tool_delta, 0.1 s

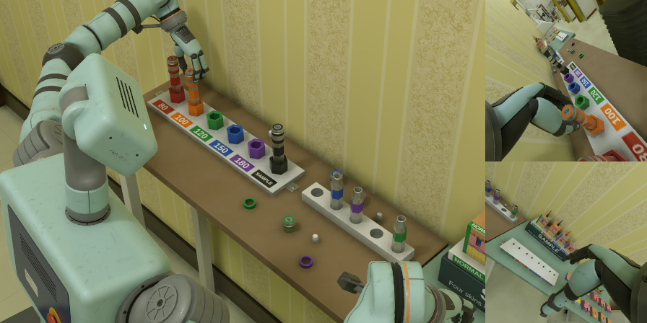R 207 908 633, 0 100 0, 82 0 57, 81, tips 13 -10 103, 18 89 104, 3 90 105. L -174 1113 1527, 0 100 0, -76 0 66, 23, tips 12 -21 105, 21 -58 106, 5 -56 105. Base. Camera 1237, -3 67 74, 100 5 0

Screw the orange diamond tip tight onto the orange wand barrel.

R500500500 L500500500500500477505t500503500i500497499m500496500 B500500500
